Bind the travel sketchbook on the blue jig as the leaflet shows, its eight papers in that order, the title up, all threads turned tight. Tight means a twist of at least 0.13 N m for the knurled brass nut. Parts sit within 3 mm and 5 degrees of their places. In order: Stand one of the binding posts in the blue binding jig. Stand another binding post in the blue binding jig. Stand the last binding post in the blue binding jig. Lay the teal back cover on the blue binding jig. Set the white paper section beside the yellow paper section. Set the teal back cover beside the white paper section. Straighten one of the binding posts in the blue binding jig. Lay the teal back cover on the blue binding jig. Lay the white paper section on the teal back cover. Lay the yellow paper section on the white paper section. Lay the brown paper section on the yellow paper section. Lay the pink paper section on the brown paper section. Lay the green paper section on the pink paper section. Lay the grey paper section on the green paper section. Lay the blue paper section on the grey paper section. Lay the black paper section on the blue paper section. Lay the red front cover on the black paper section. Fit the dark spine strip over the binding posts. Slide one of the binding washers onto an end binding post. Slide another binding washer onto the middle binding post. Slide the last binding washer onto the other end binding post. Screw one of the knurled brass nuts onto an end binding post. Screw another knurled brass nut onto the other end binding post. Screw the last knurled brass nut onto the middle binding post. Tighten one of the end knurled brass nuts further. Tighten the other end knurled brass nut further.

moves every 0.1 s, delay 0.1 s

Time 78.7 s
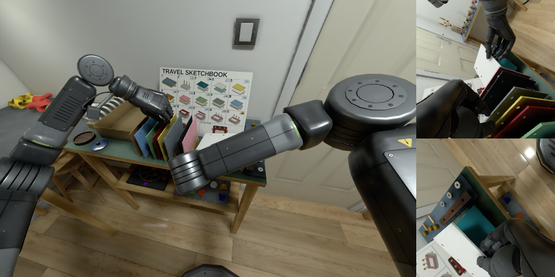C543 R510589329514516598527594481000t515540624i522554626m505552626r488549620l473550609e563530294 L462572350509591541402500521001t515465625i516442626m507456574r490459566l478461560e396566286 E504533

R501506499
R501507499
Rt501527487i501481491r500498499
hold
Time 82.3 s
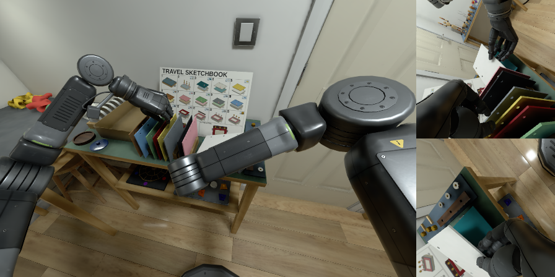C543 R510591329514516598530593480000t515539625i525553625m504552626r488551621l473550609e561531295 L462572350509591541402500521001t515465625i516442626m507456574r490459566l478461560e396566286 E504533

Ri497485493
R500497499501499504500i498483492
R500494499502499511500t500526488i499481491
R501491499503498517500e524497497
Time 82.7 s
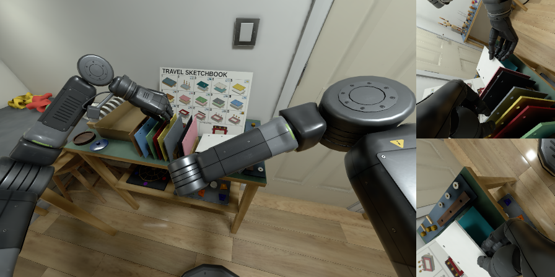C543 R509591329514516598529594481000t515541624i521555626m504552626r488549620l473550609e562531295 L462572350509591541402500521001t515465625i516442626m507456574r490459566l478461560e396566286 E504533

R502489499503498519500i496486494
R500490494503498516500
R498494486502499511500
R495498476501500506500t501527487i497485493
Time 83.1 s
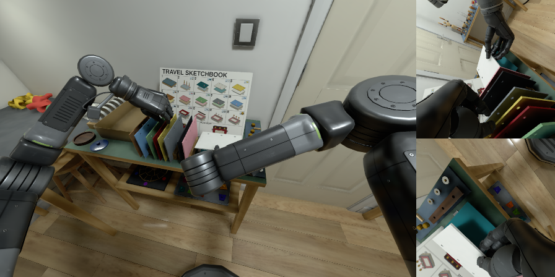C543 R509588329508515599508598484000t515540625i523554626m504552626r488550620l473550609e571530294 L462572351509591541402500521001t515465625i516442626m507456574r490459566l478461560e396566286 E504533

R494500468
R493500464
R494500467
R496500475i498483493
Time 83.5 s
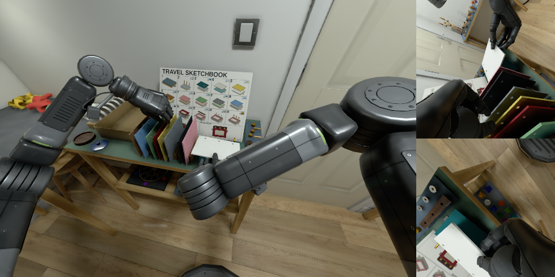C543 R507588318507515599502599485000t515540624i522554626m504552626r488550620l473550609e568531294 L461572351509591541402500521001t515465625i516442626m507456574r490459566l478461560e396566286 E504533

R499500486
hold
Ri494488494
hold
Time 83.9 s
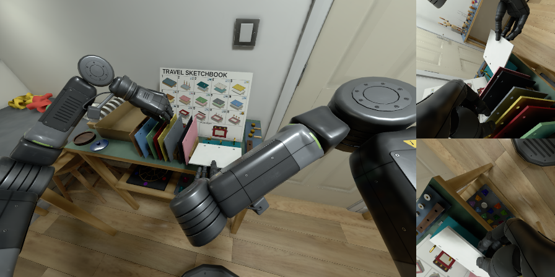C543 R506588312507515599502599485000t516539625i526551625m504552626r488551620l473550609e565531295 L462572351509591541402500521001t515465625i516442626m507456574r490459566l478461560e396566286 E504533

R501499502501500500500
R503499512502500500500i499483492
R505500524503500500500t501526488i500481491
R508501532504501500500
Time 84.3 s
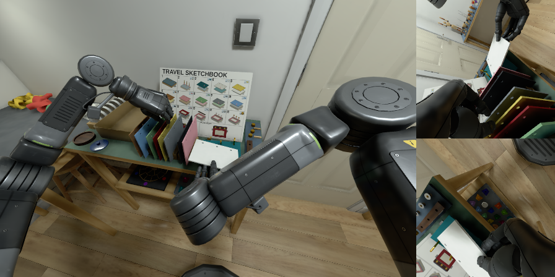C543 R506588313507514599502599486000t515541624i522555626m504552626r488548619l473550609e565531295 L462572351509591541402500521001t515465625i516442626m507456574r490459566l478461560e396566286 E504533

R508501533504501500500i495486494
R507501528t502527488i500482492
R505502523
R503501513
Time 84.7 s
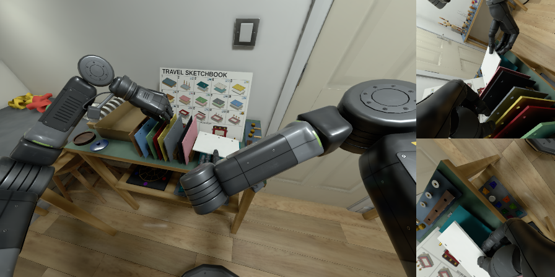C543 R508589326508509599503600490000t515540624i520555625m504552626r488548619l473550609e570532294 L462572351509591541402500521001t515465625i516442626m507456574r490459566l478461560e396566286 E504533

R502500505
R501502499
R501505499i498484493
R501507499
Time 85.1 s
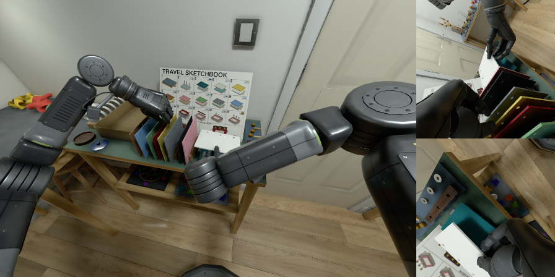C543 R509590329508509599502600490000t515540624i521554625m504552626r488549620l473550609e571532294 L462572351509591541402500521001t515465625i516442626m507456574r490459566l478461560e396566286 E504533

R501506499
Ri500482492
hold
R501499499
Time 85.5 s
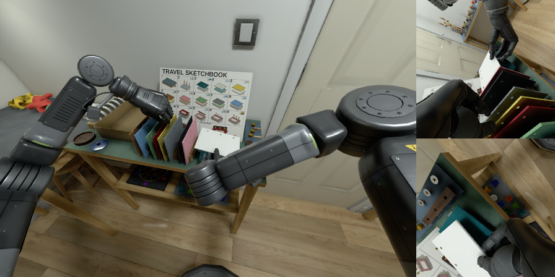C543 R509592329508509599503600490000t515541624i520555626m504552626r488549620l473550609e570534295 L461572351509591541402500521001t515465625i516442626m507456574r490459566l478461560e396566286 E504533

Ri496485493
hold
hold
R501494499498499500500
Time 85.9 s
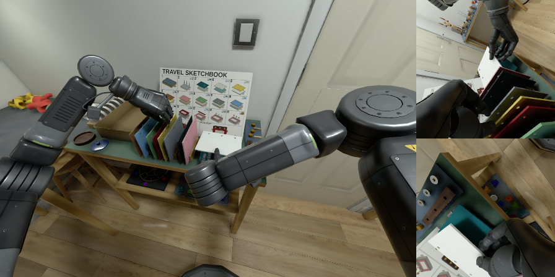C543 R509592329508509599503600490000t516540625i525553625m504552626r488551620l473550609e571534295 L462572351509591541402500521001t515465625i516442626m507456574r490459566l478461560e396566286 E504533

R501488499496499499500
R501484498495499499500
R500485495495499499500
R498490486
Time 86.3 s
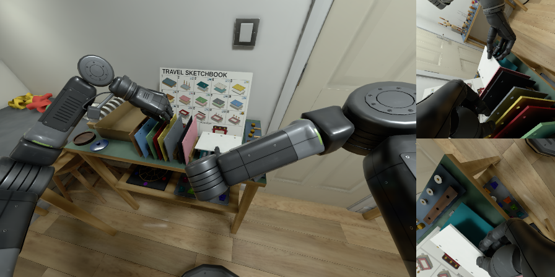C543 R509589329507513599504599486000t516540625i525553625m504552626r488550620l473550609e572532294 L462572351509591541402500521001t515465625i516442626m507456574r490459566l478461560e396566286 E504533

R496496476
R494500469500500500500e484496501
R494500467
R495500470
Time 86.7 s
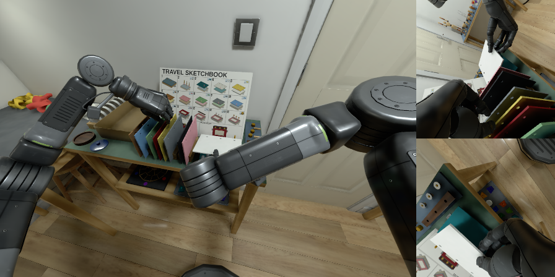C543 R507588322506516598504599483000t516540625i525553625m504552626r488550620l473550609e570530294 L461572351509591541402500521001t515465625i516442626m507456574r490459566l478461560e396566286 E504533

R496500474t502528487i495484492r501495497
R498500483
hold
Rr500497499
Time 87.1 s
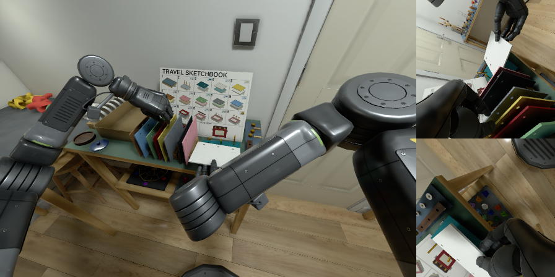C543 R505588312506516598504599483000t516540625i523553625m504552626r488549620l473550609e565529294 L462572351509591541402500521001t515465625i516442626m507456574r490459566l478461560e396566286 E504533

hold
hold
R498483499503498498500 L491486501
R495466500506496495500 L480472503
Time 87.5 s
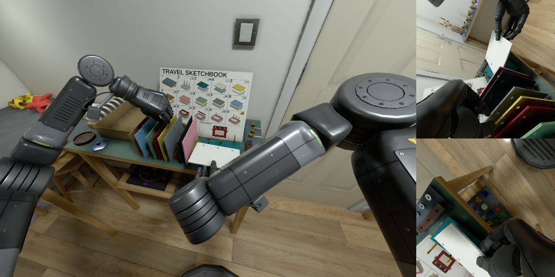C543 R505588312507516598504599483000t516540625i522554625m504552626r488549620l473550609e564529294 L462572351509591541402500521001t515465625i516442626m507456574r490459566l478461560e396566286 E504533

R486455503508493494500 L471460505
R476457507508492494500 L470460504
R464470513507491496500 L474464504
R455486517505490498500e473505502 L481473504
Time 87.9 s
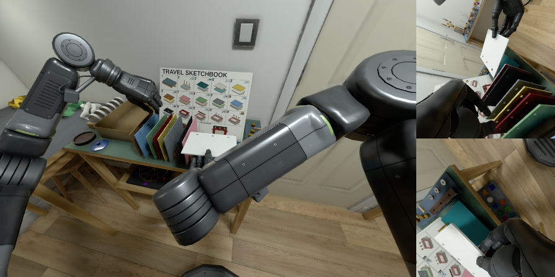C543 R500574313500508600512599492000t516540625i522554625m504552626r488549620l473550609e561521292 L452560353509591541402500521001t515465625i516442626m507456574r490459566l478461560e396560287 E504533

R449497520503490500500e472526509 L490485502
R448501520503490500500e471537511
R449502520502490500500e473541510 L501498499
R452500518503490500500e473528504
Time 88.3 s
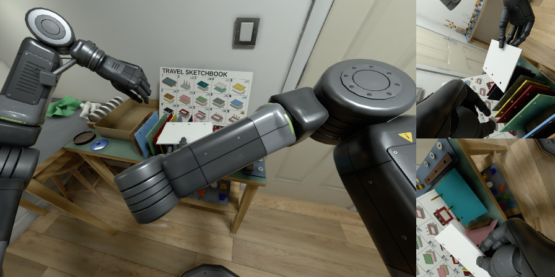C543 R481570320488503599514599498000t516540625i522554625m504552626r488549620l473550609e551526293 L447553353509591541402500521001t515465625i516442626m507456574r490459566l478461560e396555288 E504533

R461501514502492500500e478524502
R471501510502494500500e483520501
R484501506e490515501
Re496508501
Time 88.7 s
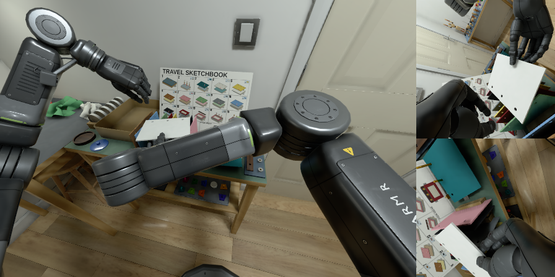C543 R465571327478501597514599502000t516540625i522554625m504552626r488549620l473550609e543537295 L447553354509591541402500521001t515465625i516442626m507456574r490459566l478461560e397555288 E504533

hold
hold
hold
hold
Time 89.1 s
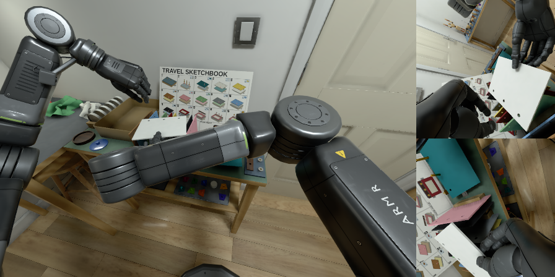C543 R463571327476501597514599503000t516540625i522554625m504552626r488549620l473550609e541538295 L447552353509591541402500521001t515465625i516442626m507456574r490459566l478461560e397555287 E504533

hold
L500499499
hold
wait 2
R501504499501499501500
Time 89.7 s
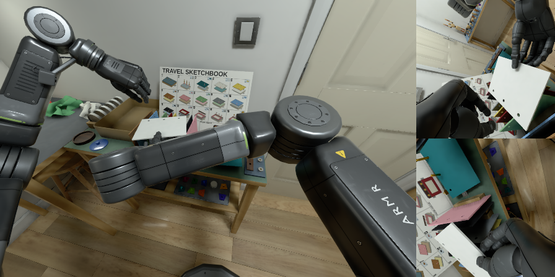C543 R463571327476501597514599503000t516540625i522554625m504552626r488549620l473550609e542538295 L447553353509591541402500521001t515465625i516442626m507456574r490459566l478461560e396555287 E504533

R501509499
R501513499502499500500
R501512499502499500500t501521491i498486494m500495497e501514502
Rt500507497i499495498m500498499r500499500e499512501
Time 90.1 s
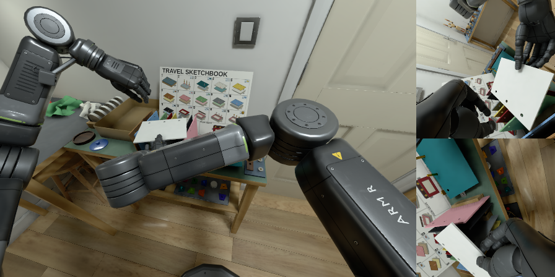C543 R463575327475499597514599504000t516540625i522554625m504552626r488549620l473550609e542540295 L447553353509591541402500521001t515465625i516442626m507456574r490459566l478461560e396555287 E504533

R501502499t500499500i500501500m500501500r500501500
Rt500499500i500502500m500502500r500502500l500502500
Rt500499500i500502500m500503500r500503500l500503500
Rt500499500i500502500m500503500r500503500l500504500
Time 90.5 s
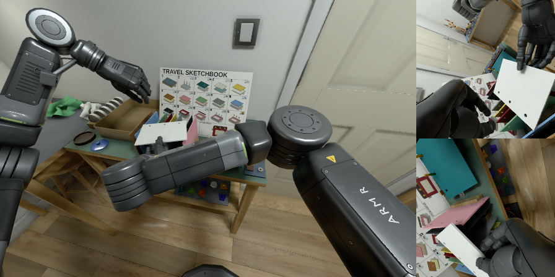C543 R463577327475498597514599505002t516537625i522556626m504553625r488550620l473551609e542543296 L447553354509591541402500521001t515465625i516442626m507456574r490459566l478461560e396555288 E504533

R501499499t500495500i500505500m500507500r500507501l500507500
Ri500506500r500508501l500510500
Rt499497500i499504500r500507501
Rr500504501l500505500
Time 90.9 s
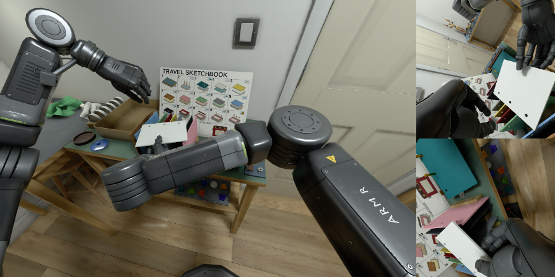C543 R463577327475498597514599505013t516533625i522561626m504560625r488558621l473560609e542543296 L447553354509591541402500521001t515465625i516442626m507456574r490459566l478461560e396555288 E504533

R501499499500500501500l500502500
R501503498501502503500e499514501
R502507496502504506500r500501500e497524501
R503508489502504505500e497523501
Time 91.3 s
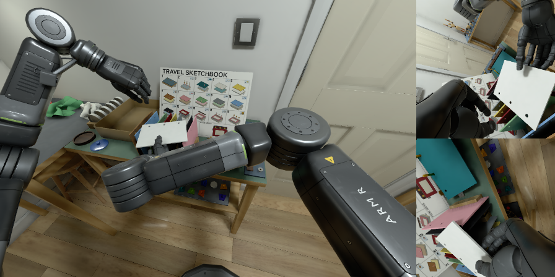C543 R463578327476497597511599506014t515533625i521562626m503561625r488560621l473563609e542544296 L447553354509591541402500521001t515465625i516442626m507456574r490459566l478461560e396555288 E504533

R506504482l500501500
R512502477499502501500i500499500
R521503477495503501500
R535507480489506502500
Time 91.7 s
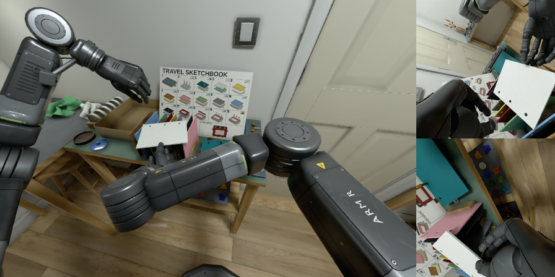C543 R466580321480496598508600505013t515533625i521562626m503561625r488561621l472564609e542550296 L447553353509591541402500521001t515465625i516442626m507456574r490459566l478461560e397555288 E504533

R547510483485509502500e533504505
R555512484482510502500e538490503
R555512486482510501500e542475501
R551514491482510502500e542477499
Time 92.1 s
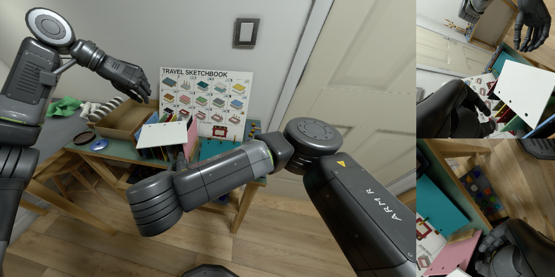C543 R484584315490515598505599485013t515533625i521561626m503561625r488561621l472564609e552551297 L447553354509591541402500521001t515465625i516442626m507456574r490459566l478461560e396555288 E504533

R545517498483510502500e541492498
R537519505484509502500
R531520511486508501500
R526521515487508501500
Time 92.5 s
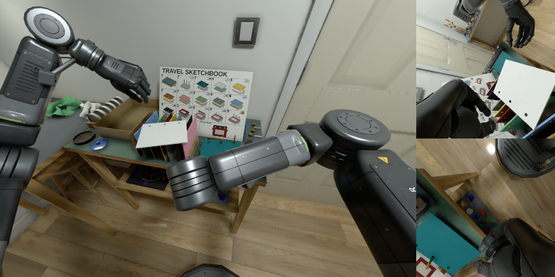C543 R500592314501536593500593464013t515533625i521561626m503561625r488561621l472564609e568546297 L447553353509591541402500521001t515465625i516442626m507456574r490459566l478461560e396555287 E504533

R524521518488507501500
R521519518489506501500
R517516515490505501500
R511510509
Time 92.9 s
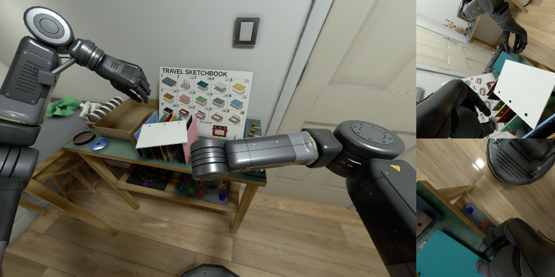C543 R509600321508550586495587450013t515533625i521561626m503561625r488561621l472564609e578552295 L447552353509591541402500521001t515465625i516442626m507456574r490459566l478461560e396555287 E504533

hold
hold
hold
hold
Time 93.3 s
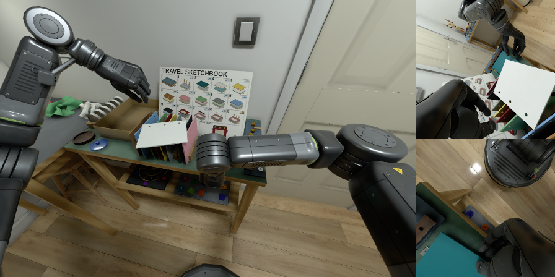C543 R510602322509553584494585447013t515533625i521561626m503561625r488561621l472564609e580553295 L447552353509591541402500521001t515465625i516442626m507456574r490459566l478461560e396555287 E504533

R503503503497500500500t500499500m501501500r500501500
R505507507495499500500
R505508510494499500500m500501500
R504505510
R502502510498499500500
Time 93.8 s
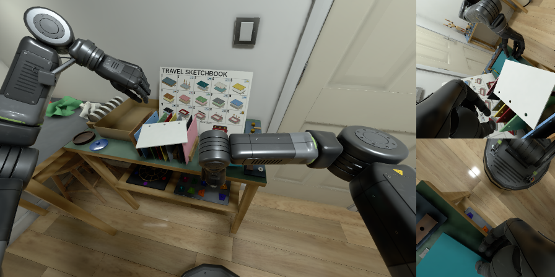C543 R512605324509557581495582443014t515532625i521561626m504562625r488562621l472564609e581555294 L447553353509591541402500521001t515465625i516442626m507456574r490459566l478461560e396555287 E504533

R502500510
R502499510
R502499510
Rm500502501
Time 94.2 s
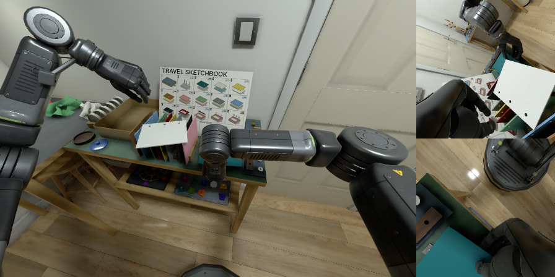C543 R512606328508559580495581441014t515532625i521561626m504560625r488562621l472564609e581555294 L447552353509591541402500521001t515465625i516442626m507456574r490459566l478461560e396555288 E504533

R501498502502500500500
R501496499505500500500m500503501
R501494497510500499500
R500492496513500499500
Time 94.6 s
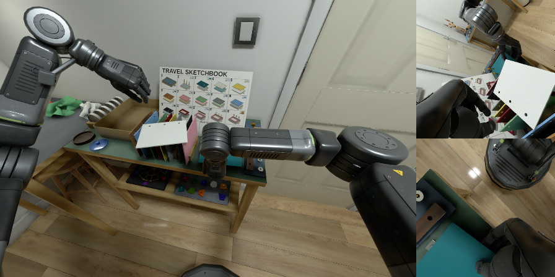C543 R512605330508557581495582443015t515532625i521561626m504562626r488562621l472564609e581555294 L447553353509591541402500521001t515465625i516442626m507456574r490459566l478461560e396555287 E504533

R500492495513500499500m500499500
R500493496512499497500
R501495496511498494500
R500496497510498492500
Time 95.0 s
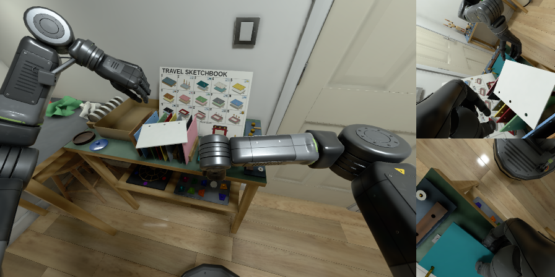C543 R512602329509543590497590457015t515532625i521561626m504562626r488562621l472564609e581553294 L447552353509591541402500521001t515465625i516442626m507456574r490459566l478461560e396555287 E504533

R500497497510498491500
R500497497510497491500
R501497496509497491500
R501497496509497492500
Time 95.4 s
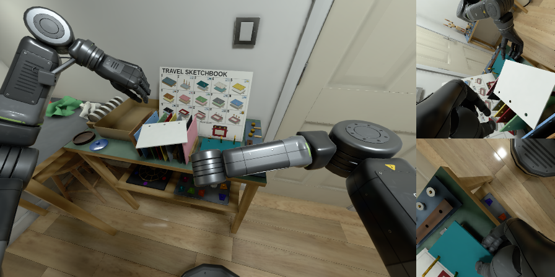C543 R512601329510530595509595469015t515532625i521561626m504562626r488562621l472564609e576551295 L447553353509591541402500521001t515465625i516442626m507456574r490459566l478461560e396555287 E504533

R501497497508498493500
hold
R501498499502500498500
hold
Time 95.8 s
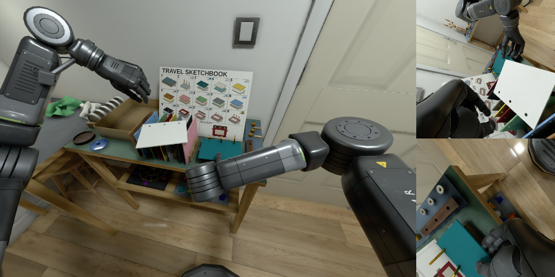C543 R512600328509519598518596479015t515532625i521561626m504562626r488562621l472564609e573550296 L447553353509591541402500521001t515465625i516442626m507456574r490459566l478461560e396555287 E504533

Rt500505500i500496500m500496500r500498500l500497500
Rt500507500i500494500m500494500r500495500l500495500
Ri500494499m500494499l500495500
Rt500507499i500493499m500494499r500495500l500495500
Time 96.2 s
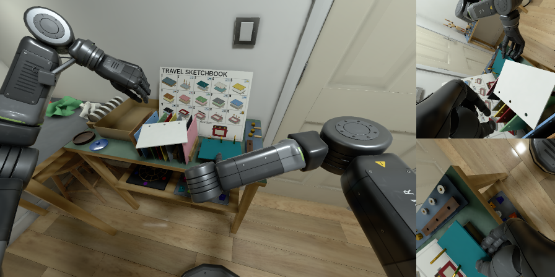C543 R512599328510519598519596480008t515536625i521559626m504559626r488560621l472561609e573550296 L447553353509591541402500521001t515465625i516442626m507456574r490459566l478461560e396555287 E504533

Ri500496500m500494500r500495500l500495500
Rt500503499i500499500m501500500r500494500l500494500
Rt502513495i499494497m500499498r500494500
Rt503524490i499489495m500496497
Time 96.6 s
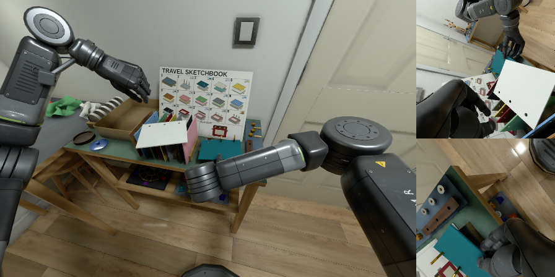C543 R512599328510519598519596479000t515539625i521555626m504553626r488554622l472555609e573550296 L447553353509591541402500521001t515465625i516442626m507456574r490459566l478461560e396555287 E504533

Rt504530486i499484493m500493496r501496498
Rt503528487i499483493r501495498
Ri498483492m501493496
Rr500496498
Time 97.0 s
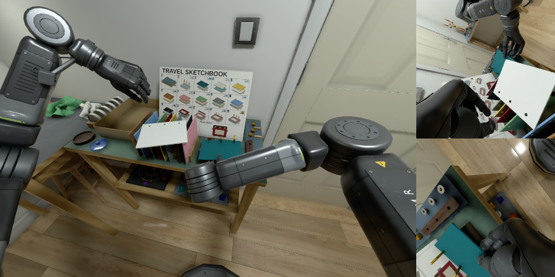C543 R512600328510519598519596479000t516542624i523556626m504554624r488551622l472552609e573550296 L447553353509591541402500521001t515465625i516442626m507456574r490459566l478461560e396555287 E504533

Rm501493497
hold
hold
hold
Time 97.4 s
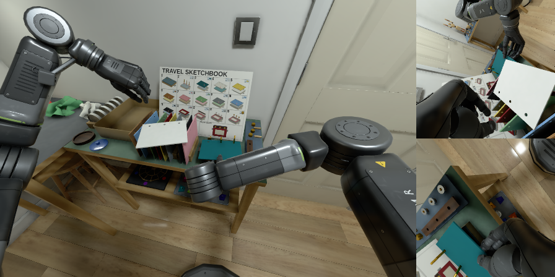C543 R512600328510519598519596479000t516543624i521556625m504553624r487550621l472552609e573550296 L447553353509591541402500521001t515465625i516442626m507456574r490459566l478461560e396555287 E504533

R500497499500501500500
R499495500500502500500
R497494500501503500500
R497494500501503501500
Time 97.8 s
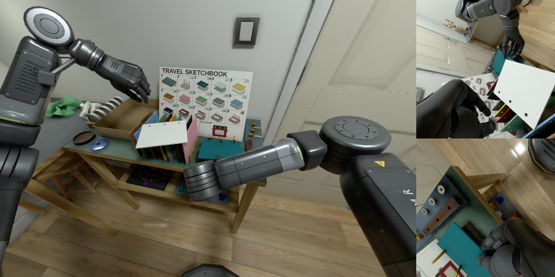C543 R512599328511519597519596479000t516543624i521556625m505553625r487550621l472552609e572550296 L447553353509591541402500521001t515465625i516442626m507456574r490459566l478461560e396555287 E504533

R496494500501504501500
R496493501501505501500
R496494501501505500500
R496494501501505500500
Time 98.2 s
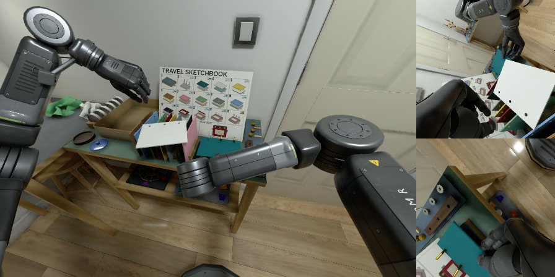C543 R510597329517518597516596479000t516543624i521556625m505553625r487550621l472552609e569549297 L447553353509591541402500521001t515465625i516442626m507456574r490459566l478461560e396555287 E504533

R497496500501503500500t501526487i499482492
R499497500501502500500
hold
hold
